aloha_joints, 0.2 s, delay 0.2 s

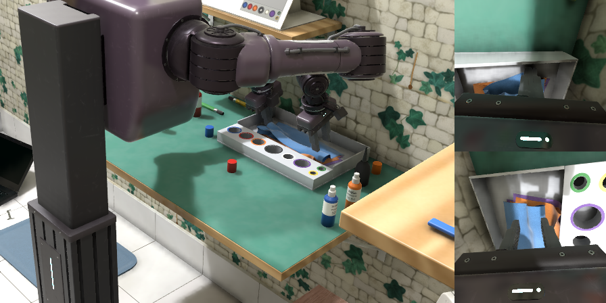R joints 88 27 -108 85 -60 -17 57, 587 -116 69, 34 0 -94, -94 1 -34, 35. L joints 36 6 -20 64 -46 -74 -28, 646 121 24, 31 0 -95, 95 -1 31, 0. Torso joints 769. Base. Camera -694 -990 852, 64 61 -48, 71 -71 5
[0.629, 0.112, -0.342, 1.116, -0.808, -1.284, -0.494, 0.00, 1.540, 0.475, -1.893, 1.484, -1.041, -0.299, 0.994, 0.32, 0.769, 0.000, 0.000, 0.000]

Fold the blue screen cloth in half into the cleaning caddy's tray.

[0.653, 0.109, -0.354, 1.075, -0.792, -1.270, -0.506, 0.00, 1.540, 0.472, -1.893, 1.479, -1.041, -0.296, 0.992, 0.32, 0.769, 0.000, 0.000, 0.000]
